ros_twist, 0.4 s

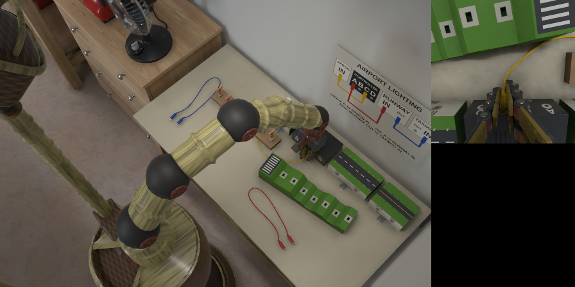R 685 -59 43, -1 -1 -100, -7 100 -1, 10. Base. Camera 59 -480 1571, 23 40 -89, 78 -62 -8

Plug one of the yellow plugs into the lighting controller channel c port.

twist: {linear: {x: -0.019, y: 0.001, z: -0.011}, angular: {x: 0.01, y: 0.00, z: 0.00}}
gripper: {position: 0.024}
cmd_vel: {linear: {x: 0.000, y: 0.000}, angular: {z: 0.000}}
